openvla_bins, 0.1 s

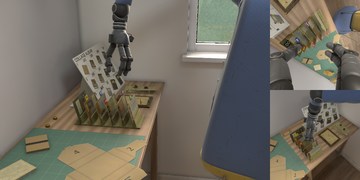R -83 -91 1396, -8 99 14, 64 16 -76, 81, tips 0 -58 177, 15 45 178, -15 46 178. Base. Camera 654, -2 -94 -35

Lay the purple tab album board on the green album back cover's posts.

129 135 136 126 108 124 105 128 130 128 128 125 128 128 125 128 128 128 128
